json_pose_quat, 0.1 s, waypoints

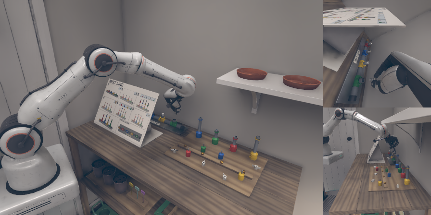R 812 119 125, 44 16 -89, -3 99 16, 0, tips 21 52 177, 23 81 178, 9 63 92, -14 60 81, -31 59 74. Base. Camera 110 -727 639, 52 74 -41, 82 -57 2
{"arm": {"position": [0.812, 0.119, 0.125], "rotation": [0.224, 0.004, 0.971, 0.082], "gripper": 0.000, "thumb": [0.021, 0.052, 0.177], "index": [0.023, 0.081, 0.178], "middle": [0.009, 0.063, 0.092], "ring": [-0.014, 0.060, 0.081], "little": [-0.031, 0.059, 0.074]}, "base": [0.000, 0.000, 0.000]}

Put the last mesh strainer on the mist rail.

{"arm": {"position": [0.805, 0.119, 0.105], "rotation": [0.218, 0.015, 0.975, 0.043], "thumb": [0.022, 0.059, 0.175], "index": [0.024, 0.074, 0.176], "ring": [-0.015, 0.059, 0.082], "little": [-0.030, 0.058, 0.074]}}
